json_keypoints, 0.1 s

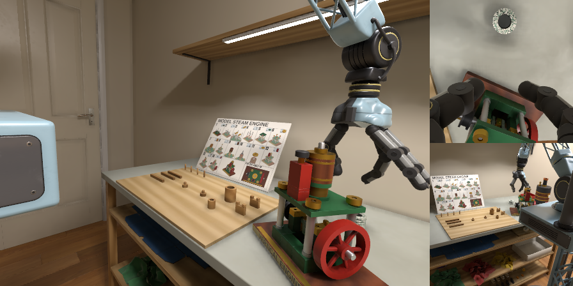R 727 -265 970, 0 0 -100, -17 -99 0, 42, tips 0 -33 176, 30 125 157, 0 32 178, -30 124 157. Camera 132 -349 1096, 73 66 -15, 68 -74 5
{"arm": {"points": [726.8, -265.5, 1089.6, 732.5, -234.6, 969.7, 722.1, -295.6, 969.5], "thumb": [0.0, -33.4, 175.6], "index": [30.3, 124.6, 157.1], "middle": [0.0, 31.7, 177.8], "ring": [-30.3, 124.1, 157.3]}}

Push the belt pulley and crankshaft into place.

{"done": true}
